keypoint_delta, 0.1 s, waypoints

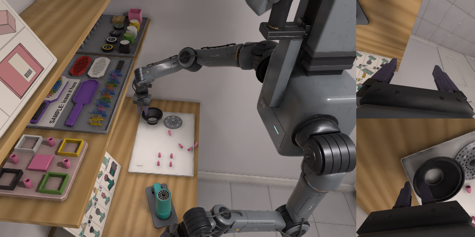R -156 1111 1267, 1 100 0, 98 0 -20, 26. L -10 971 398, -46 88 -12, 13 -6 -99, 94. Base. Camera 1175, 3 67 74, 100 -4 0

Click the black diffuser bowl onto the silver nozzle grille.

R500499500524501494474501505 L499499500502502500502502500 B500500500
